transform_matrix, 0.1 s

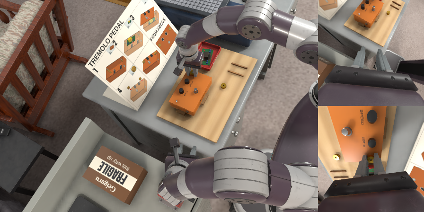R 546 -162 831, 0 0 -100, 99 16 0, 19. L 394 163 923, 23 -64 -73, -94 -33 0, 34. Base. Camera 186 362 1827, 37 -29 -88, -86 -48 -19
right matrix: -0.158 0.987 -0.001 0.546 0.987 0.158 0.000 -0.162 0.000 -0.001 -1.000 0.831; gripper: 0.019
left matrix: 0.241 -0.943 0.229 0.394 -0.693 -0.332 -0.640 0.163 0.680 -0.004 -0.733 0.923; gripper: 0.034
base: 0.000 0.000 0.000

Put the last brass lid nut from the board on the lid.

right matrix: 0.341 0.940 0.005 0.546 0.940 -0.341 0.004 -0.162 0.006 0.003 -1.000 0.830; gripper: 0.000
left matrix: 0.241 -0.943 0.228 0.395 -0.693 -0.332 -0.640 0.163 0.679 -0.004 -0.734 0.923
